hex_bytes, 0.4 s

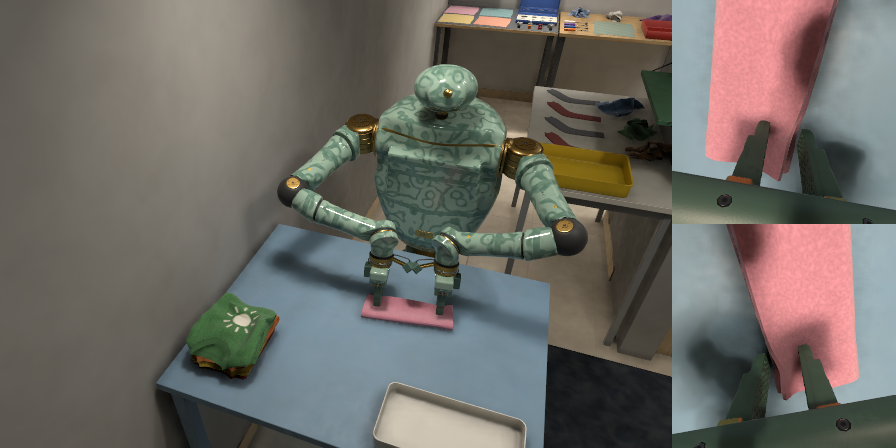R 108 1054 1036, -4 98 -19, -21 -20 -96, 28. L 284 1053 999, -4 98 -18, 20 19 96, 28. Base. Camera 1072, -1 60 80, 100 2 0

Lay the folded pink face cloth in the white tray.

7FD82D8007F980F800CFD8077CF7FA80B805805D1D800800800
